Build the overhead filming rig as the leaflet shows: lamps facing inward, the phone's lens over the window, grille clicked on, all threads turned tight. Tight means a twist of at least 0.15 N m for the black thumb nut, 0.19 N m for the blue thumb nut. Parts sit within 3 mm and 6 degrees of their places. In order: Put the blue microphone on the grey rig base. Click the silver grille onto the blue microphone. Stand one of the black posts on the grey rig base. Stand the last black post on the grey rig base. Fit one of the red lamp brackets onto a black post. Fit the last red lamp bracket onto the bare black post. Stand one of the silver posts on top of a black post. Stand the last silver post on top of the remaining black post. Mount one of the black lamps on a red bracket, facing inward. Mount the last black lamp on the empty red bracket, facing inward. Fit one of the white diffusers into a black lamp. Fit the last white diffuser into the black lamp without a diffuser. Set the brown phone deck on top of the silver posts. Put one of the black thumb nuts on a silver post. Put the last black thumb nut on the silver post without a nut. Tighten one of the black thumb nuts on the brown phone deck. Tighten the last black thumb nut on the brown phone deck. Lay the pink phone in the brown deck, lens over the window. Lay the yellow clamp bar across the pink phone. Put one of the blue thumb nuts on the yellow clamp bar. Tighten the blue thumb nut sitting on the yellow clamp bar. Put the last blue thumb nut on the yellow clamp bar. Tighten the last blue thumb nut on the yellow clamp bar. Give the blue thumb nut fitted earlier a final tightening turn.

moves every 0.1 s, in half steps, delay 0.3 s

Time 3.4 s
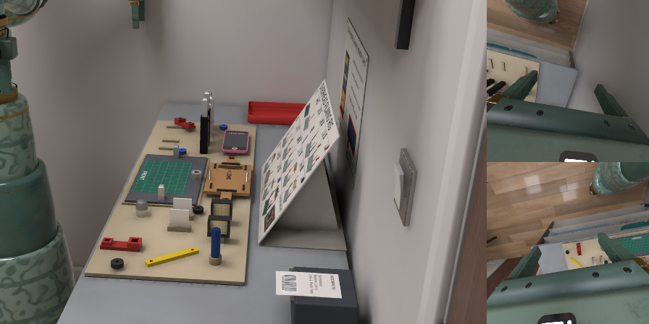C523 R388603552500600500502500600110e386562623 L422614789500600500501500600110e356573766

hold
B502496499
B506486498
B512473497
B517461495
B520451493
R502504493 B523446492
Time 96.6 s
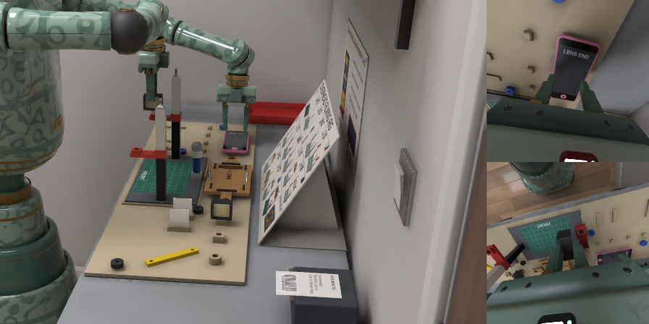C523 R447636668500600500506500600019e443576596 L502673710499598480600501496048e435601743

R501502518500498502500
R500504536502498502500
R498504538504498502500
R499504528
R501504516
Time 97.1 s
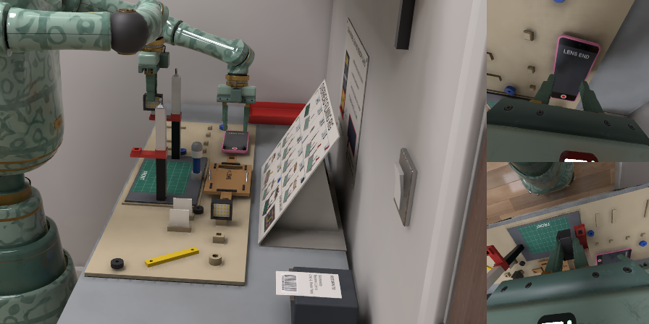C523 R447636669500600501505499600019e443577597 L502673710499598480600500496048e435601743

R501504510502500500500
R500504504
R498504502
R498506500
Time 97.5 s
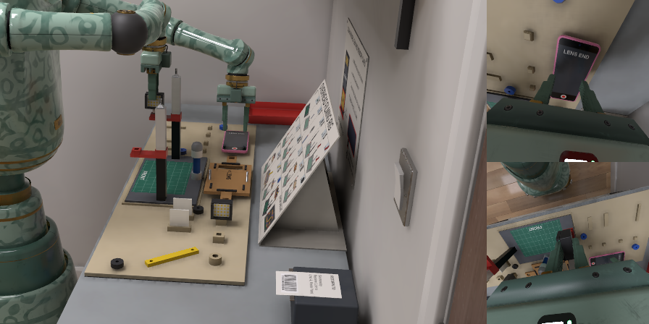C523 R447637676499600502505498600019e442578603 L502673710499598480600500496048e435601743

R498506500
R498508498
R500508498
hold
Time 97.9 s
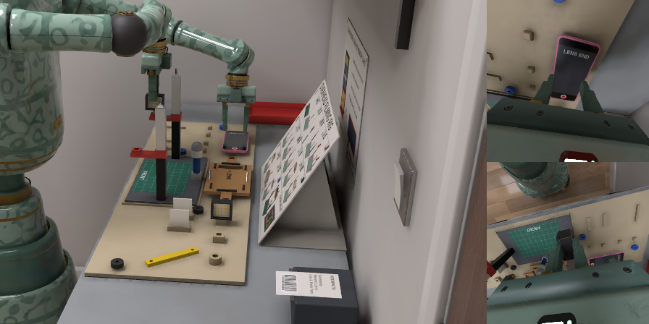C523 R448639677499600503505497600019e442579603 L502673710499598480600500496048e435601743

R500500500
hold
hold
R498502500
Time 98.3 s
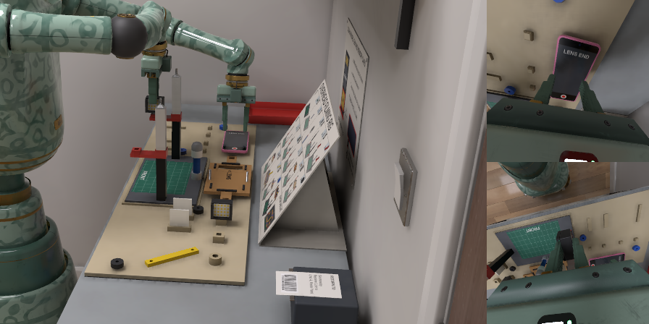C523 R448640677499600503505497600019e442580603 L502673710499598480600500496048e435601743

R498506500
R498508500
R498506500
hold
R500500498500500500520
hold
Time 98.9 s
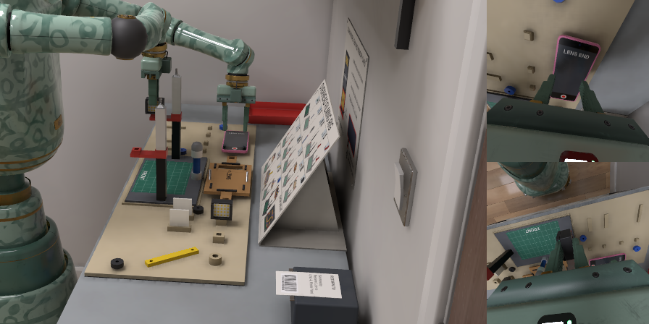C523 R447641677499600503505497600019e442581603 L502673710499598480600500496048e435601743

R500500500
hold
R498498500
R498492500
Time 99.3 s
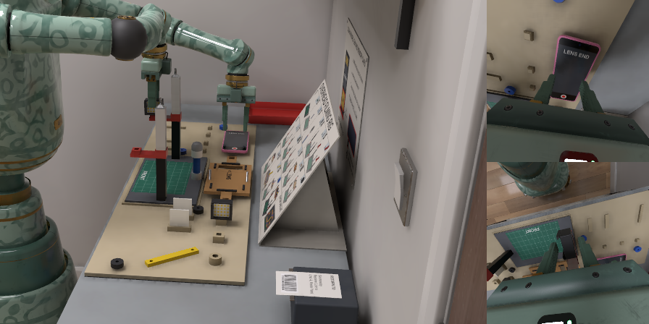C523 R447642676499600503505497600039e442582603 L502673710499598480600500496048e435601743

R500482500
R500472500
R500464496500498500503
R505456488500488500500
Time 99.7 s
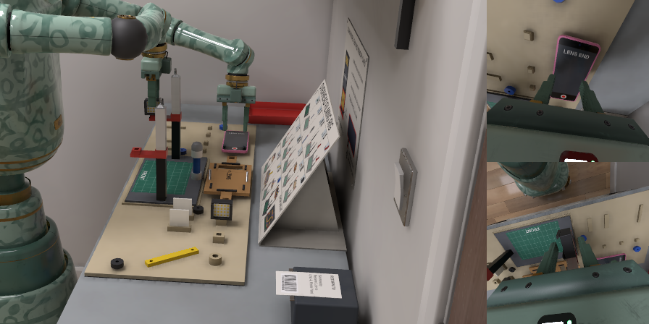C523 R447641677499600503505497600039e442581603 L502673710499598480600500496048e435601743

R513452475500474498500
R524464455500456498500e510500459
R531480440500440500500
R535490434500434500500
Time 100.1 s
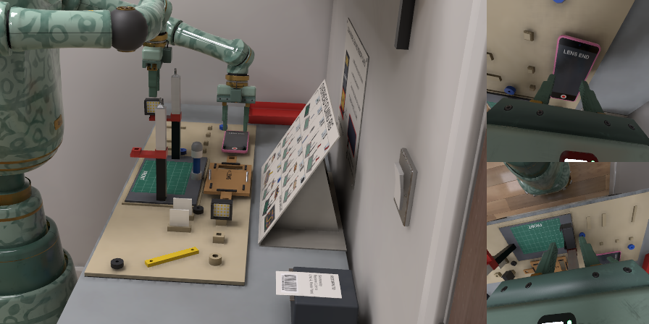C523 R448633675499600503498497600042e442576602 L502673710499598479600500496048e435601743

R537490434500432498500
R535492434498432498500
R535494434498434498500
R535496434498434498500e495530450
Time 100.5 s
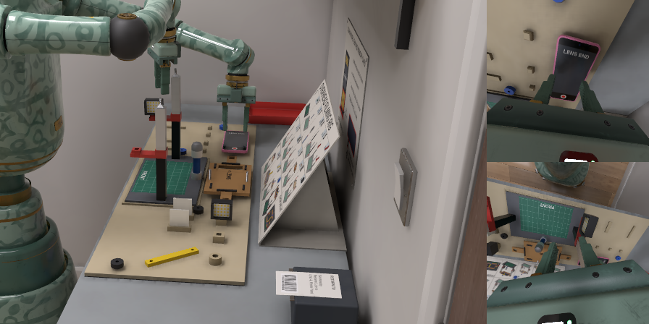C523 R455628663499600503457497590042e444578591 L502673710499598480600500496048e435602743

R537496434498432498500
R535498434498432498500
R535498434498434498500 L498498500
R535500434500434498500
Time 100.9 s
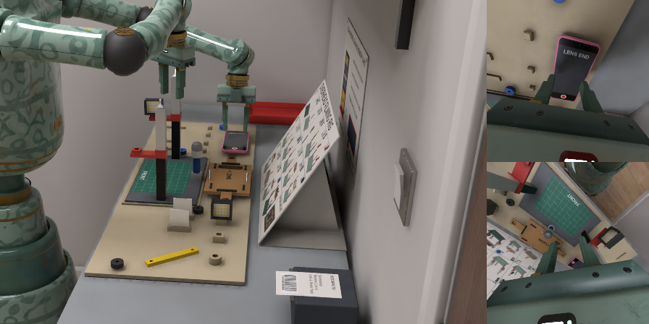C523 R463627649499600502419498558042e444583580 L502672710499598480600500496048e435602743

R537502434500432500500e488532465
R537502434498432498500e488534471
R535502434498432498500e489530473
R535504434498434498500e488518471
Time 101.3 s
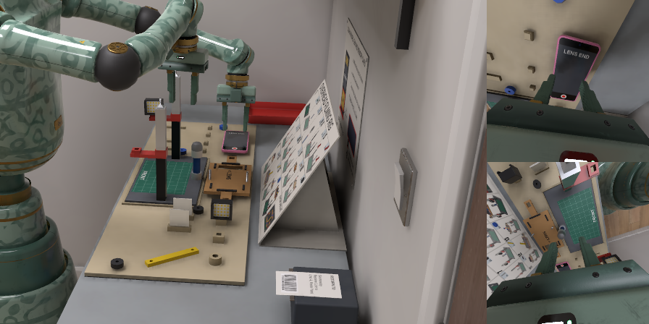C523 R471627634500600502401499512042e442588570 L502672710499598480600500496048e435602743

R537506434498434498500e488512471
R535512434498434498500e489512473
R533522436500436498500e487520475
R531540442500440498500
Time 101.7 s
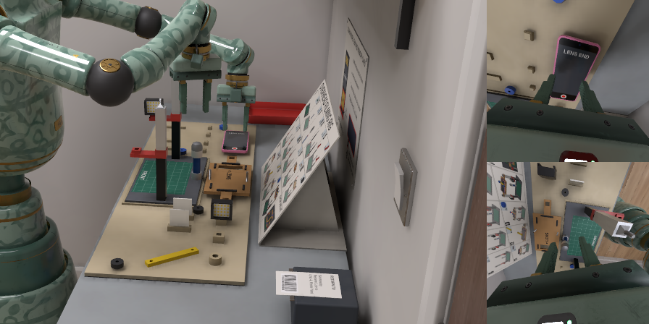C523 R479628620500600501407500463042e440594564 L502672710499598480600500496048e435602743

R527560449498446498500
R526570453498450498500
R526572453498452498500
R526572453498452498500
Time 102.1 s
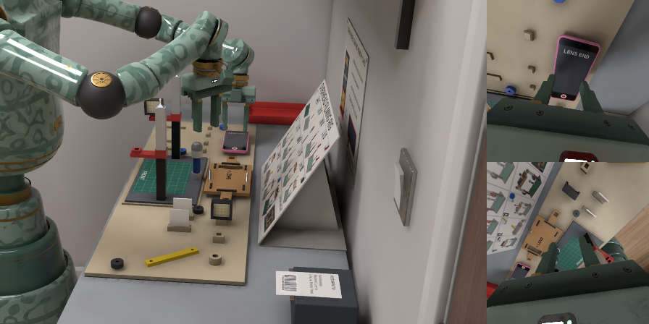C523 R486634607500600501433501426042e437599559 L502672710499598480600500496048e435602743

R526572455500452498500
R524572455500452498500
R524568457498456498500
R518554467498466498500
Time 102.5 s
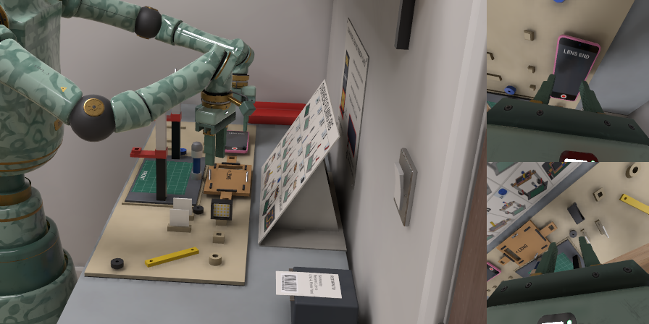C523 R492650597500600500463500407042e432612561 L502672710499598480600500496048e435602743

R513536479500476498500
R507516490500488498500
R502504498500496498500
hold
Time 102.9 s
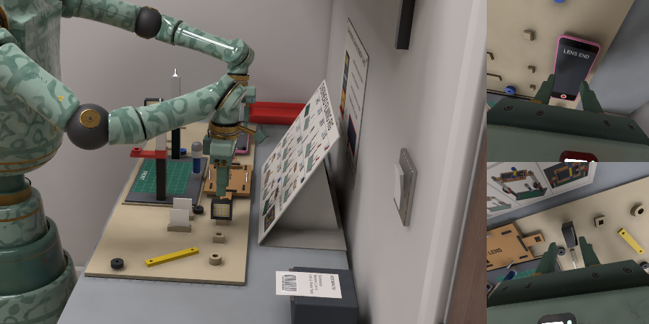C523 R496663589500600500491500400042e429617563 L502672710499598480600500496048e435602743

hold
R500520502500502500500
R498538504
R498534504500502500500
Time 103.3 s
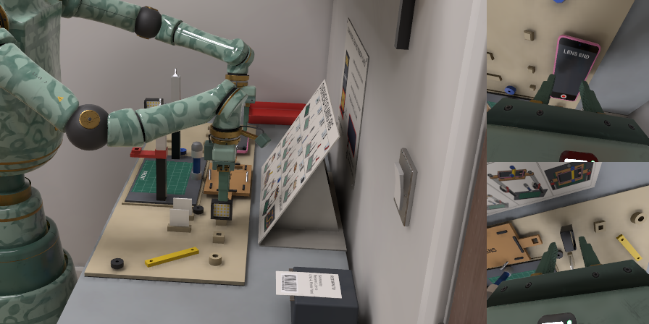C523 R497664588501600500495500400042e429618563 L502672710499598480600500496048e435602743

R498520500
R500508500
R500504500500500500460
R500500500500500500460
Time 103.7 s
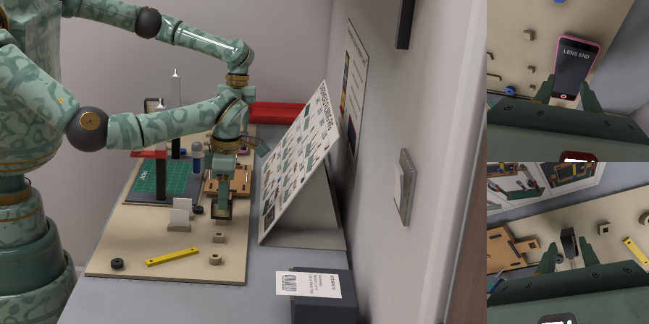C523 R497670588501600500493500400042e429619564 L502672710499598480600500496048e435602743

R498500500500500500460
hold
R498496500
R500486500
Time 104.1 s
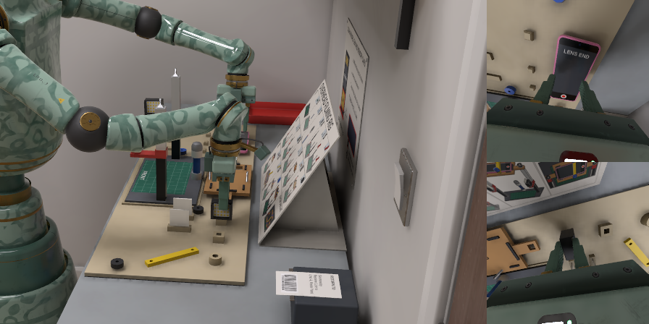C523 R497671588500600500493500400019e428619565 L502672710499598480600500496048e435602743

R500476500
R498470498
R496470498500504500500
R488462495500516500500
R475456489500532500500
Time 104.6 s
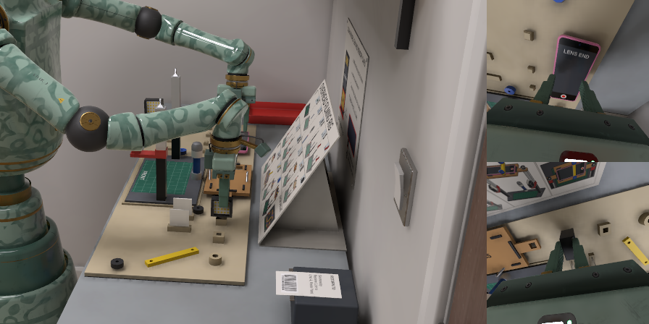C523 R497669588501600500493500400019e429619564 L502672710499598480600500496048e435602743

R461456484500550500500e480508465
R451460480502566502500
R447464483502574502500
R445466485500576502500
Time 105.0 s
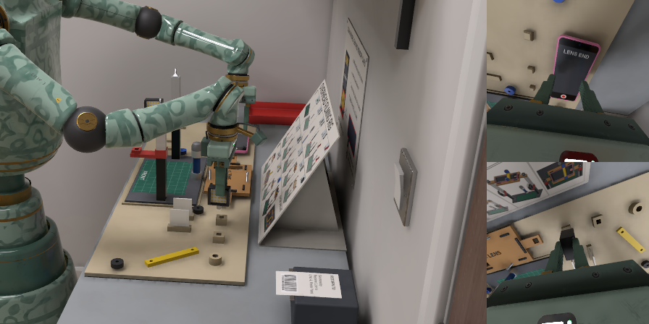C523 R495661587501600500482500402019e428618560 L502672710499598479600501496048e435602743

R447466489500576502500
R448466493502578502500
R448468497502580502500
R448468499502580502500
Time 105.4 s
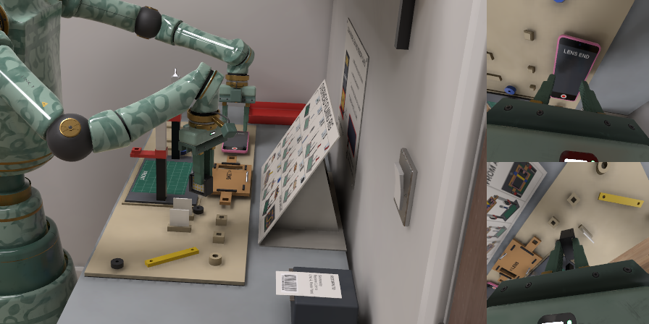C523 R484653584502600500436501423019e422618549 L502672710499598479600501496048e435602743

R448470505502580502500e488464459
R448470509502582502500e490464464
R449470513502582502500e492460468
R451472517502582502500e497458474
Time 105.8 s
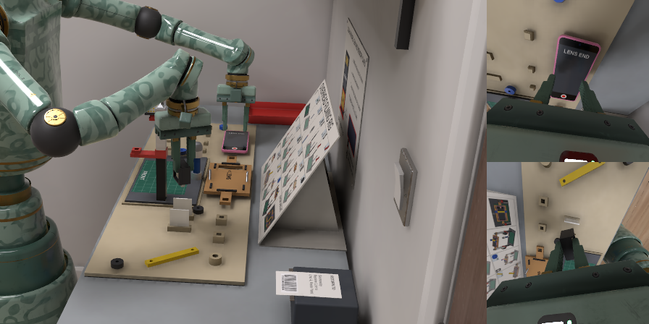C523 R473647583502600500404502471019e419610537 L502672710499598479600500496048e435602743

R453474520502582500500e499460480
R453476524502582500500e503460486
R455476530502582502500e508462492
R456478534502582502500
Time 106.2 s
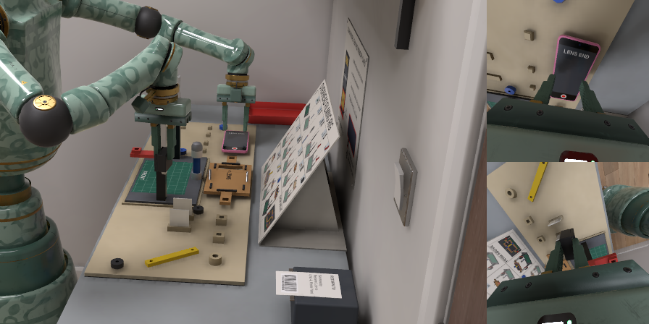C523 R463641585502600500404502529019e417602530 L502672710499598480600500496048e435602743

R458484538502582500500
R460494542502580500500
R462500544504576500500
R466502542504570500500e519490515
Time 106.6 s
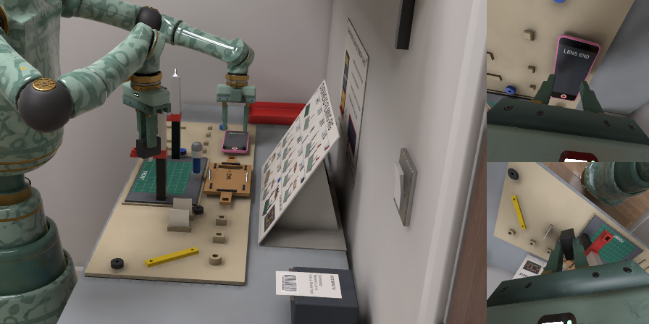C523 R453636591502600500438501578019e419594528 L502672710499598480600500496048e435602743

R474504533502552500500
R483504523502534500500
R493500510502516500500
hold
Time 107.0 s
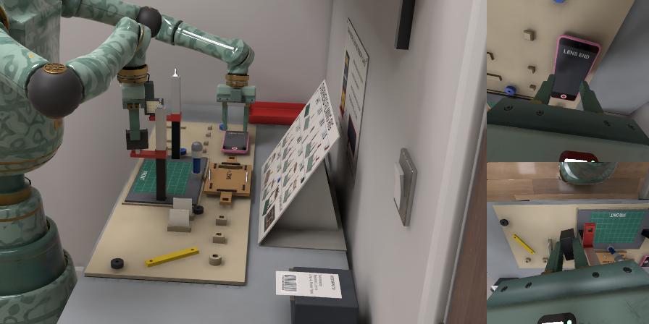C523 R445636600503600500489500599019e423589531 L502672710499598480600500496048e435602743

R498500500
hold
R500498504
R501498520500500502500
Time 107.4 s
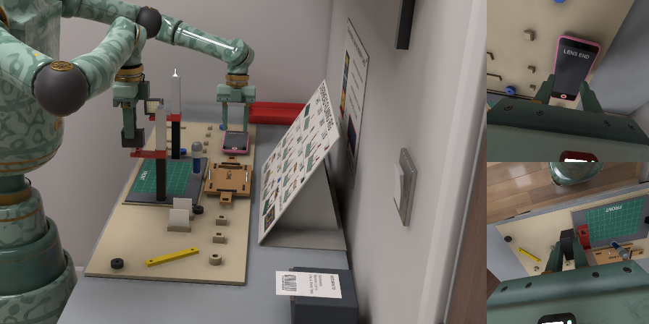C523 R443636603503600501505499600019e424589533 L502672710499598480600500496048e435602743

R502500538500502504500
R502502540500500504500
R502504532500500504500
R501504518
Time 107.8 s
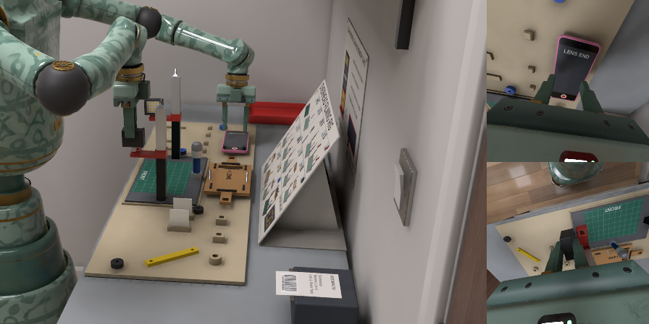C523 R443636604502600501505499600019e426589534 L502672710499598480600500496048e435602743

R501504510
R498504504
R498506502
R500506500
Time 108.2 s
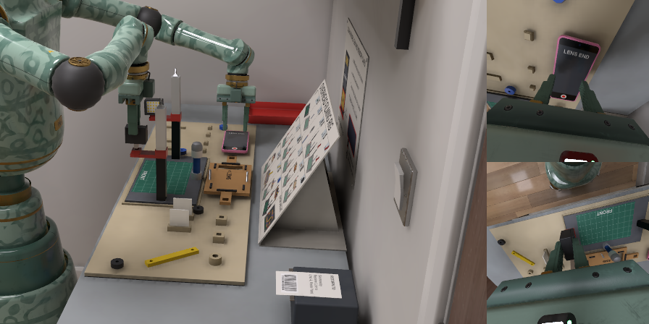C523 R444637611499600501505499600019e430589540 L502672710499598480600500496048e435602743

R500506500
R498508500
R498508500
hold
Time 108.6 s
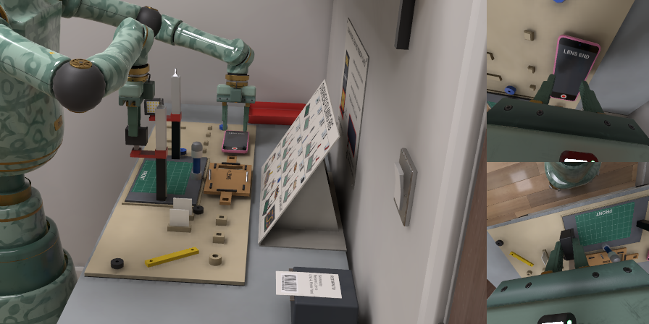C523 R444639612499600501505499600019e430590541 L502672710499598480600500496048e435602743

hold
hold
R500502498
R500506500
